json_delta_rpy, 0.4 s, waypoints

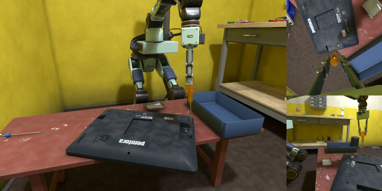R 757 -90 261, 16 -2 -99, -87 47 -15, 32. Camera 1342 -416 443, -91 22 -36, 24 97 -1

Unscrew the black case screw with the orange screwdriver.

{"arm": {"position": {"x": 10.8, "y": -0.4, "z": -1.1}, "rotation": {"roll": -6.5, "pitch": 4.2, "yaw": 51.1}, "grip": 0.00}}
